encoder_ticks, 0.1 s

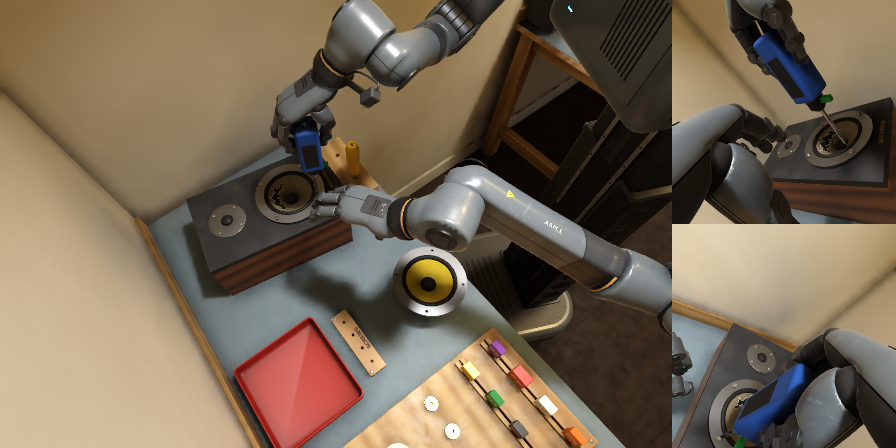R joints 28 14 -35 111 1 -97 45, 565 -52 352, 1 -1 -100, 100 -3 1, 36, tips 17 21 123, 26 73 125, 6 74 125, -14 65 121. L joints -1 29 -29 124 23 -50 5, 516 77 277, 27 -22 -94, -76 55 -35, 96, tips 17 13 122, 29 -106 123, 6 -107 125, -18 -107 121. Torso joints 861. Base. Camera 558 442 928, -2 -48 -87, -98 19 -9
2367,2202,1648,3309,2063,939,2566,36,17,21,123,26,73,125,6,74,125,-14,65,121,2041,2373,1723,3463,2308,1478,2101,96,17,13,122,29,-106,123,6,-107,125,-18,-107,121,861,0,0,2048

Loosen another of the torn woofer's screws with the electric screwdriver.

2356,2206,1644,3306,2059,953,2567,21,21,52,113,24,52,119,6,62,122,-14,65,121,2040,2373,1723,3464,2307,1479,2101,96,17,13,122,29,-106,124,6,-107,125,-18,-107,121,861,0,0,2048
